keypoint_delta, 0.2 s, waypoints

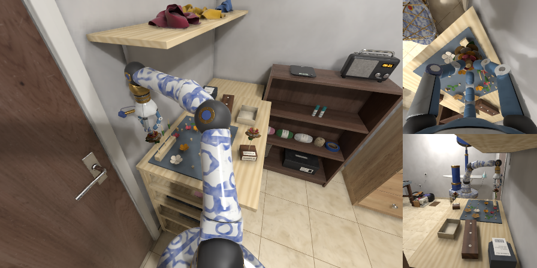R -224 451 570, -1 100 6, -7 -6 100, 18, tips 0 -18 146, 14 8 145, -14 8 145. Base. Camera 1504, 0 65 76, 100 0 0

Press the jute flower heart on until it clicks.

R507495481495505512485486551t500490501i509505501m491505502 B500500500
